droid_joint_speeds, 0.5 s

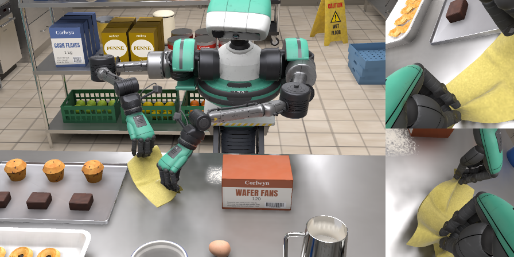R joints 74 88 -56 122 95 -70 -2, 429 -302 78, -11 -9 -99, 80 58 -15, 0, tips 14 39 125, 21 52 126, 3 49 126, -13 47 122, -28 49 109. L joints 97 -4 -86 63 77 -57 17, 551 -206 41, -2 1 -100, -61 79 2, 0, tips 15 -36 125, 21 -50 126, 3 -49 126, -12 -47 122, -27 -49 109. Torso joints 219. Camera 1702 -12 872, -87 -9 -48, -8 100 -4

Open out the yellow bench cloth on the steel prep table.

[0.00, 0.00, 0.00, 0.00, 0.00, 0.00, 0.00, 0.99, 0.000, 0.000, 0.000, 0.000, 0.000, 0.000, 0.000, 0.000, 0.000, 0.000, 0.000, 0.000, 0.000, 0.000, 0.000, -0.06, 0.01, -0.03, 0.01, -0.05, 0.05, 0.01, 1.00, 0.000, 0.000, 0.000, 0.000, 0.000, 0.000, 0.000, 0.000, 0.000, 0.000, 0.000, 0.000, 0.000, 0.000, 0.000, 0.000]
